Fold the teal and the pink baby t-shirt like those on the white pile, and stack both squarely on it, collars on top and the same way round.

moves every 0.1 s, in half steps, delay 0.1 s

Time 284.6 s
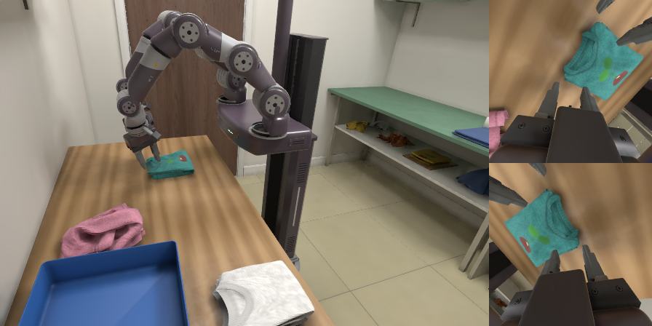C527 R416624507525597493403525502045e440516535 L428624475513597522570475567046e466516471

R504498510500530500500 L510498496498470499500
R504498510500530500503 L510498496498470499500
R505498509502530501500 L508498497500470500500
R505498509502530501500 L509498499500470500503
R504498506499530502500 L507498499497470501500
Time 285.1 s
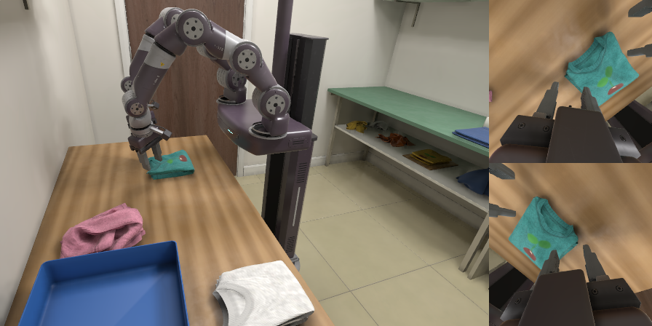C527 R417624509522597487408525530048e441513538 L430624474507597524548475584046e468514469

R506498507499530502500 L509498499497468501504
R506498507502530501500 L508498501500468500500
R507498505502530501503 L507498503500470500505
R506500502500532500500 L507500503500470500500
R508502501499532497500 L507502503503470499500
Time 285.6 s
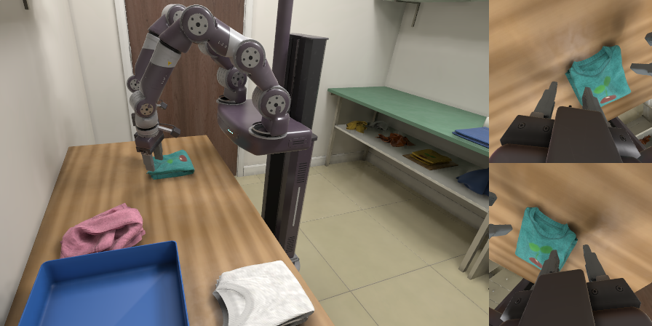C527 R418624511516597482420523556048e443510540 L432624474500597524521476595051e471511469

R508504501499530497500 L507504505503470499500
R508506501501530498500 L505506504500470500500
R506508500501530498500 L506508507500470500500
R506508500498530499500 L505508509503470499503
R508510501498530499503 L503508508503470499500
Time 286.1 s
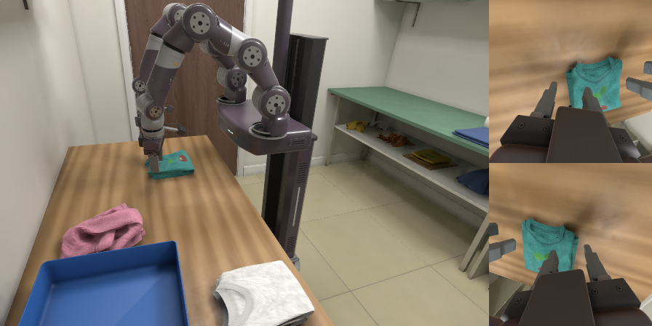C527 R419625511512597478441525577051e443510541 L433625475493597524493476597051e472510469

R509510499498530499500 L505510509503470499500
R508510497499530497500 L505512509502470501500
R507508499501524498500 L503510508500476500500
R504504500 L502502505500488500500
hold
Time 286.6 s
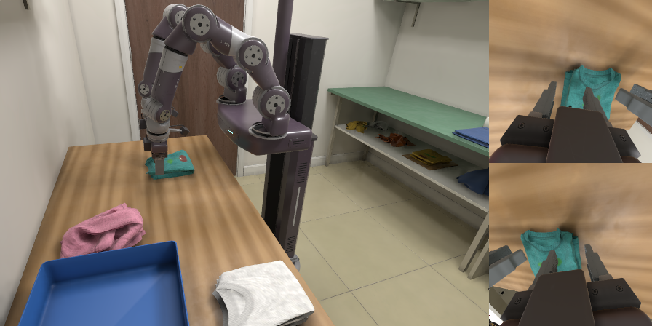C527 R421629511507597475464526590054e444511540 L434629477488597523467474591054e472511470

hold
hold
R504512500500500500497 L501512503500500500497
R507526499500500500494 L500526506500500500494
R504528500 L498528506
